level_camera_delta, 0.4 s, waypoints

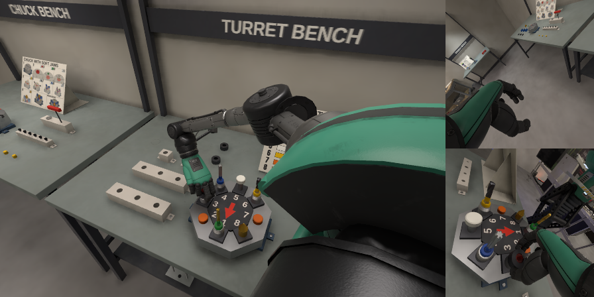R -58 561 482, 3 100 3, 49 1 -87, 38, tips 14 19 125, 23 72 125, 6 72 125, -10 40 66, -22 39 60. L -607 232 -119, 0 100 -1, 79 -1 -62, 43, tips 15 -17 125, 24 -76 125, 6 -76 125, -10 -41 66, -22 -39 59. Base. Head -51 38. Camera 680, 0 62 79, 100 0 0

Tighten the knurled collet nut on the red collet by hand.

R500501498501597501481t503523495i499489498m499491497r500501495l501500497 L500500500t500500500m500500500r500500500l501500500
